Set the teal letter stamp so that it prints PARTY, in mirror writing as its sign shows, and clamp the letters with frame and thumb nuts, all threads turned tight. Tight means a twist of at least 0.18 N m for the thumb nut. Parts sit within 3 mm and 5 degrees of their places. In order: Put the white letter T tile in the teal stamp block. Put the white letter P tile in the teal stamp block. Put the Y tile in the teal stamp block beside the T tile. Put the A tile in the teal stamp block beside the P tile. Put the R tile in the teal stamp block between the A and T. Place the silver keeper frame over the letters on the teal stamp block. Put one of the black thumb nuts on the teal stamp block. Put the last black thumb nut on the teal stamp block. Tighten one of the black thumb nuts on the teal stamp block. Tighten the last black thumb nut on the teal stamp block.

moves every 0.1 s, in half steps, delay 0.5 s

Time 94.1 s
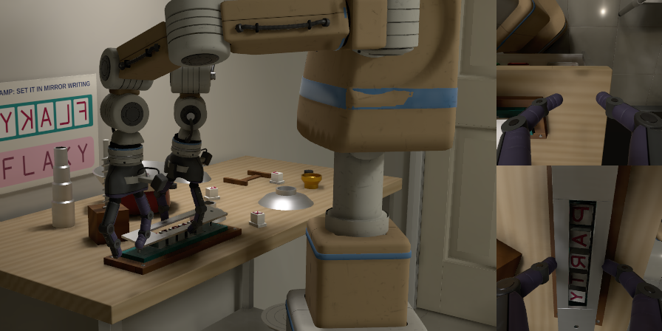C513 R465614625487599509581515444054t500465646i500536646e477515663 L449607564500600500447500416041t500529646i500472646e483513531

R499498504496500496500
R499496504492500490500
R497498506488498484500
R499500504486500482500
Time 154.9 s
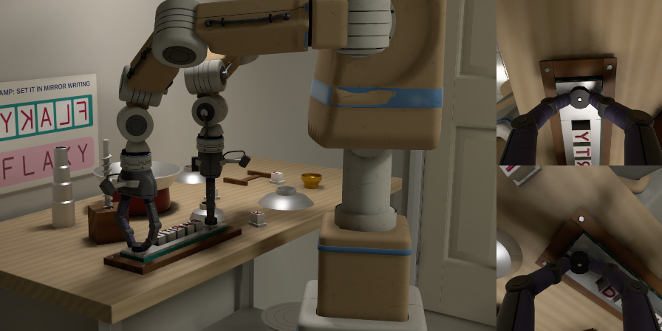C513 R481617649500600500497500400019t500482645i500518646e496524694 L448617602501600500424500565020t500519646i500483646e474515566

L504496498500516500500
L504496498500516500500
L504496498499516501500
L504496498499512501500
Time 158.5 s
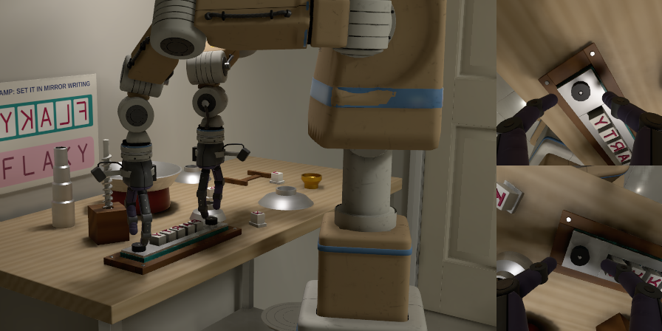C513 R481607651500600500469500405058t500462646i500537647e495514697 L449607601500600500458500591058t500538646i500463646e474507562

R517466529501500499500e511464524 L527464479
R512486519e506478511 L519486485
R508502512e503488503 L512504492
R506508505
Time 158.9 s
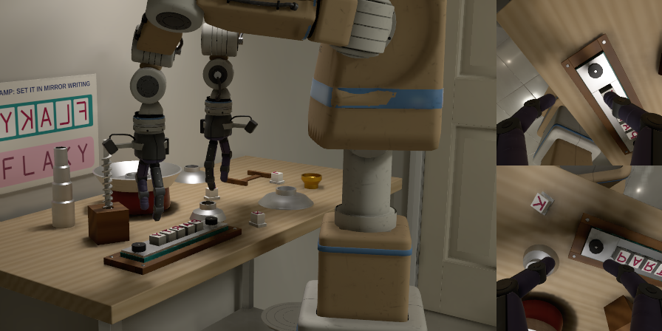C513 R486594660499600500469500405060t500462646i500538647e496500707 L457594594499600500458500591060t500538646i500462646e475496551

hold
hold
hold
hold
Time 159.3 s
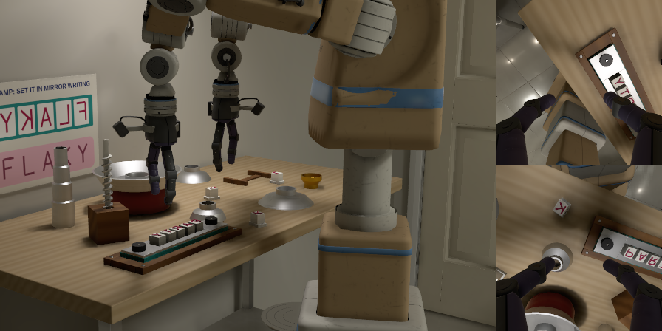C513 R489590664500600500469500405060t500462646i500538647e498495710 L461590591500600500458500591060t500538646i500462646e476494546

L503498500
L503500500
hold
hold
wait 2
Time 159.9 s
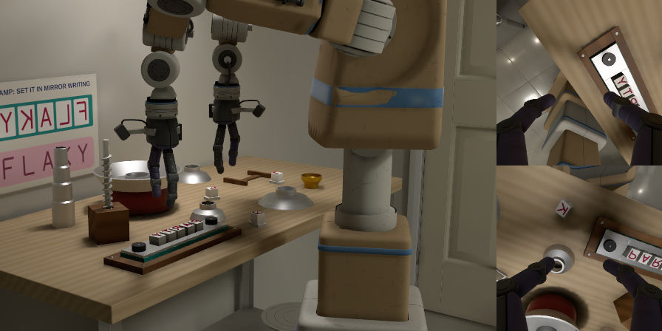C513 R489591665500600501469500405060t500462646i500538647e498495710 L461591591500600500458500591060t500538646i500462646e476494546

hold
hold
hold
hold
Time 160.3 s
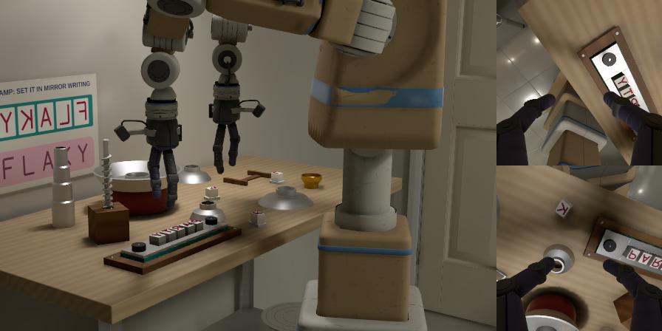C513 R489591665500600500469500405060t500462646i500538647e498495710 L462591591500600500458500591060t500538646i500462646e476494546

hold
hold
hold
hold
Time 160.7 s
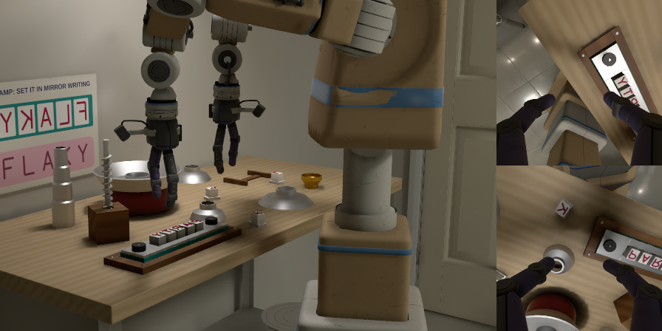C513 R489591665500600500469500405060t500462646i500538647e498495710 L462591591500600500458500591060t500538646i500462646e476494546

hold
hold
hold
hold
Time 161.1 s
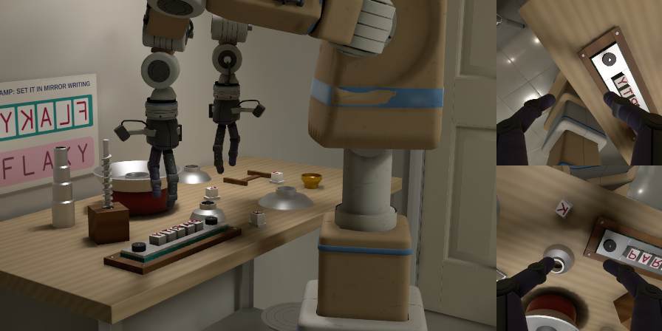C513 R489591665500600500469500405060t500462646i500538647e498495710 L462591591500600500458500591060t500538646i500462646e476494546

done
